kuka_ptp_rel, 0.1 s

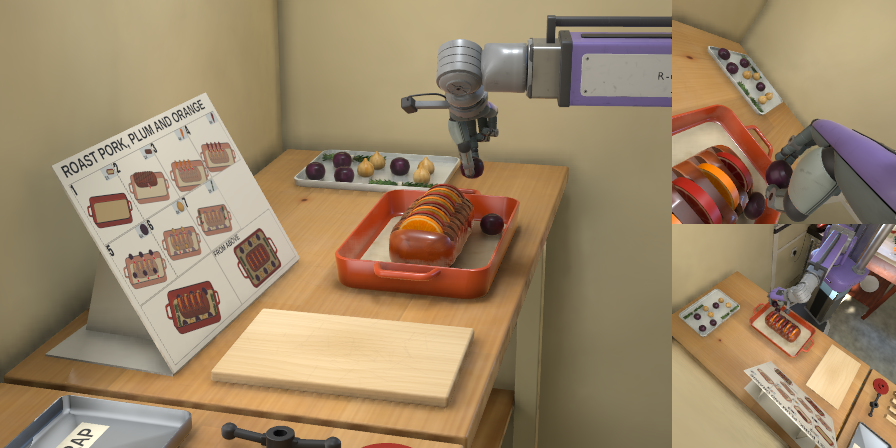R joints -24 90 23 -44 -96 84, 552 81 127, -9 -17 -98, 43 -90 12, 33, tips 15 21 122, 23 67 123, 7 70 123, -8 29 66, -17 31 59. Torso joints 672. Base. Camera -222 1684 648, 51 -79 -33, -84 -54 -2

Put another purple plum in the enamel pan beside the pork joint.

PTP_REL {A1 -2.76, A2 -0.64, A3 0.5, A4 0.84, A5 -2.04, A6 3.38}
GRIP(18.1)
